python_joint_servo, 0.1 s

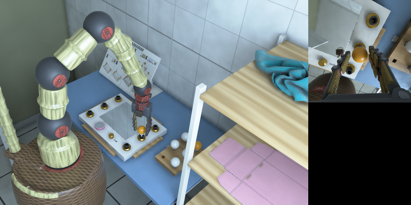R joints 27 7 41 108 1 23 149, 416 -198 105, 1 0 -100, 6 -100 0, 54. Torso joints 296. Base. Camera -645 -665 1307, 70 27 -66, 40 -92 5
arm.servo_j([0.478, 0.129, 0.720, 1.881, 0.010, 0.399, 2.599])
arm.gripper.move(0.054)
torso.move(0.296)
base.move(0.000, 0.000, 0.000)

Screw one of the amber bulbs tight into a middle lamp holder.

arm.servo_j([0.477, 0.129, 0.719, 1.880, 0.007, 0.403, 2.084])
